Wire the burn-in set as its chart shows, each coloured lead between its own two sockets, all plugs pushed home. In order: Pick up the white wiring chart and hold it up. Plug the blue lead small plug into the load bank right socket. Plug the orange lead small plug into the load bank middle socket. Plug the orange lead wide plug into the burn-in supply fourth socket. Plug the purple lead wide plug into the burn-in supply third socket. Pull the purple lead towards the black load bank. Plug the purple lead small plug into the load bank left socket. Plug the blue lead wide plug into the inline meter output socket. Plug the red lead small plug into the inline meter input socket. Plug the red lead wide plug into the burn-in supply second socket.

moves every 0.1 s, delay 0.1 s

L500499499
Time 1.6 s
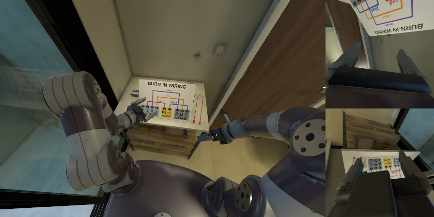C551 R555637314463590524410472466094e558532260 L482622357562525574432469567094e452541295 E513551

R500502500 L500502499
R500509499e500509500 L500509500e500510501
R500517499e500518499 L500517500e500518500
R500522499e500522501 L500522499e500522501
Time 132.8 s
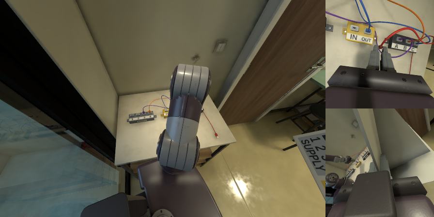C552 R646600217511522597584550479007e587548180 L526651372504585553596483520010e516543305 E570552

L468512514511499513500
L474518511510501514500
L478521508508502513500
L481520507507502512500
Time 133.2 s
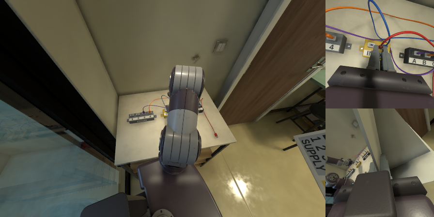C552 R646600217511522597584550479007e587548180 L512657377487575566598500519010e515549312 E570552

L485517505505501510500
L489513504503500506500
L493507502501500503500
hold
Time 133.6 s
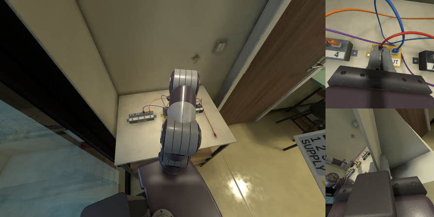C552 R646600217511522597584550479007e587548180 L507664380480569570598510518010e516557321 E570552

hold
hold
hold
hold
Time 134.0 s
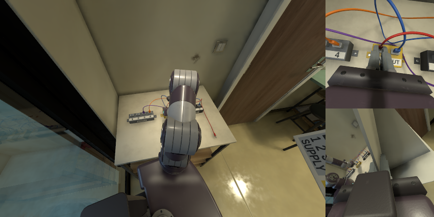C552 R646600217511522597584550479007e587548180 L506664380479568570598511518010e516558322 E570552

hold
hold
hold
hold
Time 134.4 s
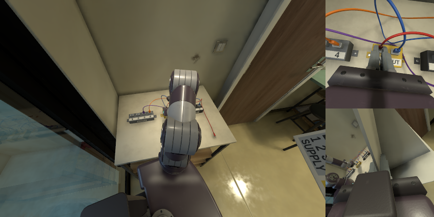C552 R646600217511522597584550479007e587548180 L506664380479568570598511518010e516558322 E570552

hold
hold
hold
hold
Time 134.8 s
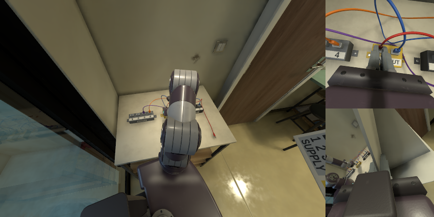C552 R646600217511522597584550479007e587548180 L506664380479568570598511518010e516558322 E570552

hold
hold
hold
hold
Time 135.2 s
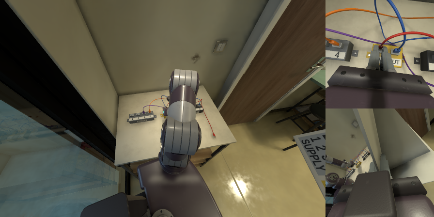C552 R646600217511522597584550479007e587548180 L506664380479568570598511518010e516558322 E570552

hold
hold
hold
hold
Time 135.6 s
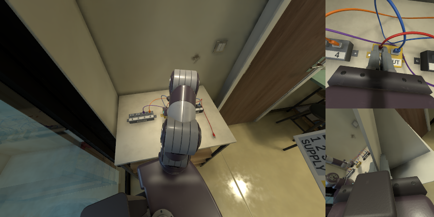C552 R646600217511522597584550479007e587548180 L506664380479568570598511518010e516558322 E570552

hold
hold
hold
hold
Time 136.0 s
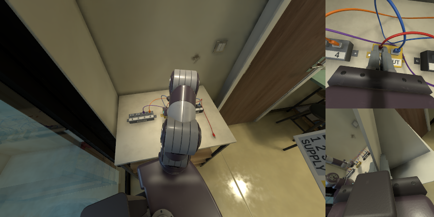C552 R646600217511522597584550479007e587548180 L506664380479568570598511518010e516558322 E570552

hold
hold
hold
hold
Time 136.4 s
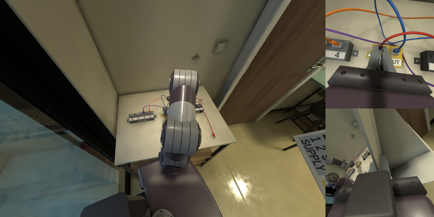C552 R646600217511522597584550479007e587548180 L506664380479568570598511518010e516558322 E570552

hold
hold
hold
hold
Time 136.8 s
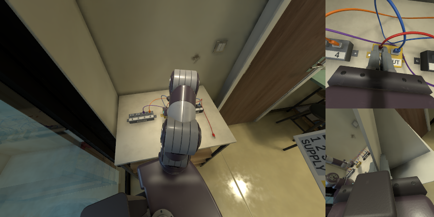C552 R646600217511522597584550479007e587548180 L506664380479568570598511518010e516558322 E570552

hold
hold
hold
hold
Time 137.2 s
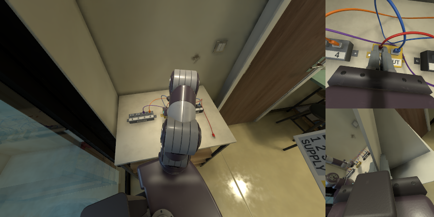C552 R646600217511522597584550479007e587548180 L506664380479568570598511518010e516558322 E570552

hold
hold
hold
hold
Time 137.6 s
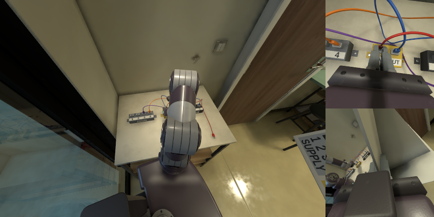C552 R646600217511522597584550479007e587548180 L506664380479568570598511518010e516558322 E570552

hold
hold
hold
hold
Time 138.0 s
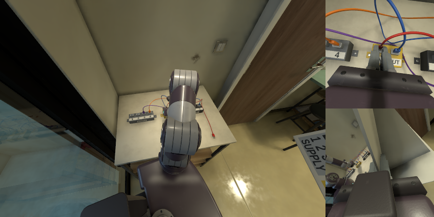C552 R646600217511522597584550479007e587548180 L506664380479568570598511518010e516558322 E570552

hold
hold
hold
hold
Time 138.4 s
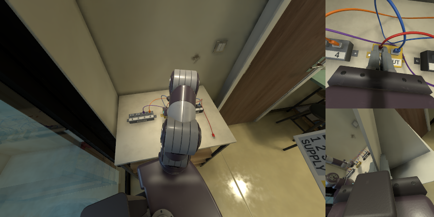C552 R646600217511522597584550479007e587548180 L506664380479568570598511518010e516558322 E570552

L499500500
L499502501501499499500
L499504501502499499500
L499505501
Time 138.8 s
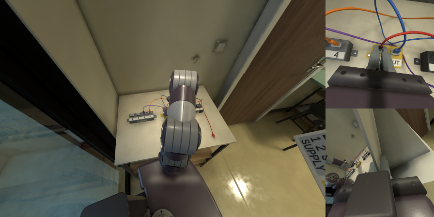C552 R646600217511522597584550479007e587548180 L506665380479568570598510519010e516558322 E570552

L499505500
L499505500
L500505500
L499499500
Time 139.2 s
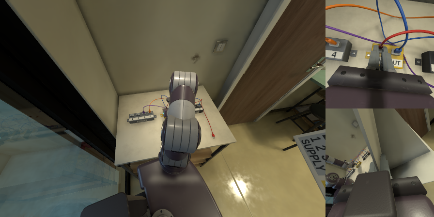C552 R646600217511522597584550479007e587548180 L506666381479566572598510519010e516561324 E570552

hold
hold
hold
hold
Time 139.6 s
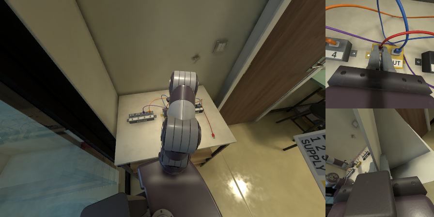C552 R646600217511522597584550479007e587548180 L506666380479567571598510519010e516560323 E570552

hold
L500501499
L500502499
L500502498500500500500
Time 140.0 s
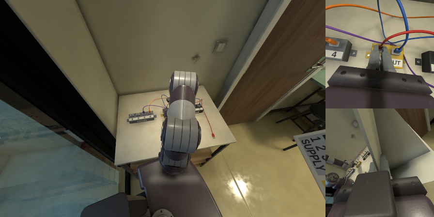C552 R646600217511522597584550479007e587548180 L506666380479567571598510519010e516560324 E570552

R499499500 L500502497
L500502496
L501502496
L502502498497500499500
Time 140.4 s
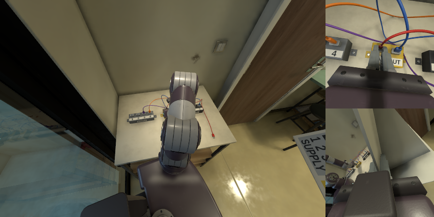C552 R646600217511522597584550479007e587548180 L507667380479566572598510520010e517561323 E570552

L503501499494500498500
L503501501493500496500
L502501501493500493500
L501502502496501492500
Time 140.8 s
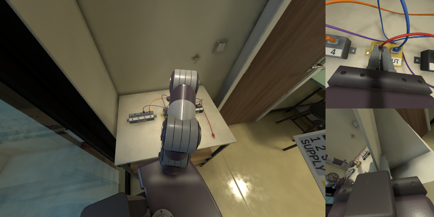C552 R646600217511522597584550479007e588548180 L508667380481573566598508520010e517559323 E570552

L500503502500501493500
L499505502
L498507501
L498509502
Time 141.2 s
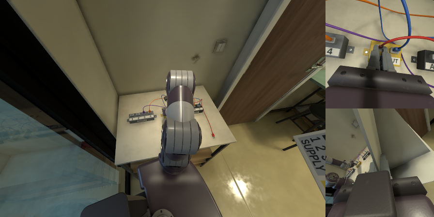C552 R646600217511522597584550480007e587548180 L507667381487574566598500519010e513558323 E570552

L499510502498500499500
L499510502e499506502
L499507501
hold
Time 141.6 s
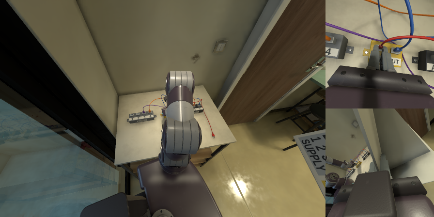C552 R646599217511522597584550479007e587548181 L507667381487574566598500519010e513559323 E570552

hold
L499503501499500500500
L499501501500500500510
L499500501500500500504
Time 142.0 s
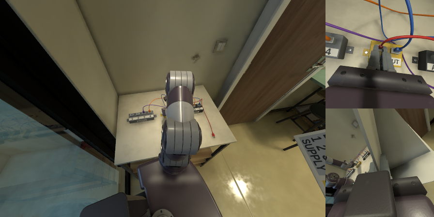C552 R646599217511522597584550479007e587548180 L507667380487573567598500519010e513559322 E570552

hold
hold
L500498499
L501493494501500499500
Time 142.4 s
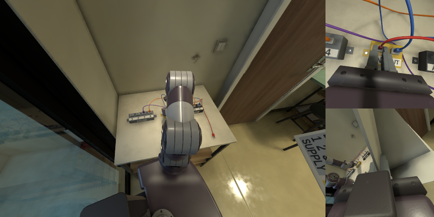C552 R646599217511522597584550479007e587548180 L507667380487574567598500519014e513559322 E570552

L502486489501501499510
L504478485500501498500
Re501500499 L508472482499500496500e501474474
Re501501499 L515468482496500493500e502468474
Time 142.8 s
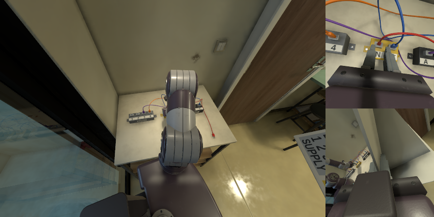C552 R646599217511522597584550479007e587548180 L509660375490573567598497518024e513554315 E570552

L522468484492500491505
L531473485489502490500
L538479484488505490500
L543488482486507490500
